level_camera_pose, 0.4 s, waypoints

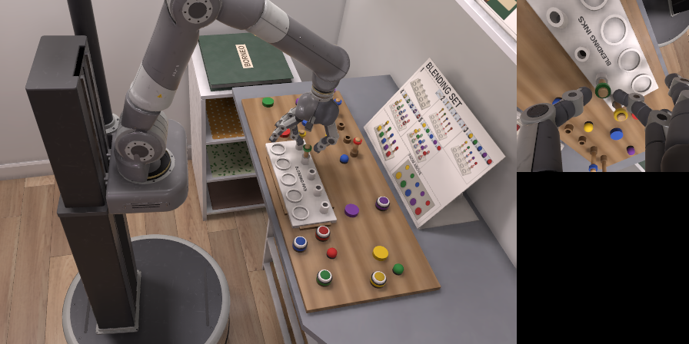R 213 988 1047, -4 100 2, -92 -5 39, 31, tips 0 -29 175, 30 98 175, 0 26 177, -30 104 172. Base. Camera 1098, 5 73 68, 100 -7 0
R553747512496600502408495539031t500500500i500500500m500500500r500500500 B500500500

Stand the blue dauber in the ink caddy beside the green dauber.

R559739525496600502408495539035t500498501i500525484m500502501r500519486
